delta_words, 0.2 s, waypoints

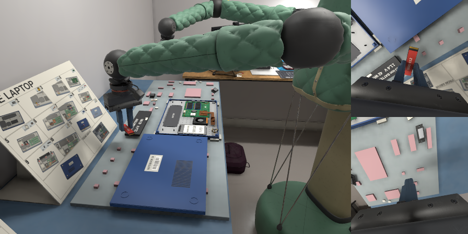R -44 342 1276, 0 100 0, -99 0 13, 0. L -173 389 733, 0 100 0, -83 0 -56, 21. Base. Camera 467, -1 44 90, 100 1 0

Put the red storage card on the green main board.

R right 0 open 1 L right 31 up 5 away 26 ccw 14 close 21 B500500500
